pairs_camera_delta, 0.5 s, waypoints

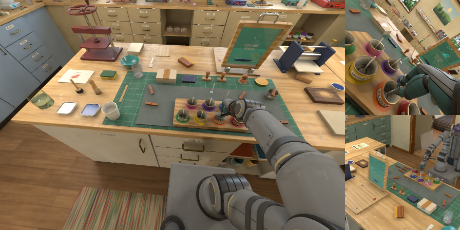R 234 -10 595, 4 51 86, 9 -86 50, 0, tips 12 31 105, 14 45 106, 6 37 60. Base. Head 6 54. Camera 572, 0 -58 -81

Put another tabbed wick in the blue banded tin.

position x=+0 y=-10 z=-12 grip=+8 thumb thumb_x=+0 thumb_y=-7 thumb_z=+0 index index_x=-1 index_y=+9 index_z=+0 middle middle_x=+0 middle_y=+0 middle_z=+1 | base forward=+0 left=+0 turn_left=+0.0
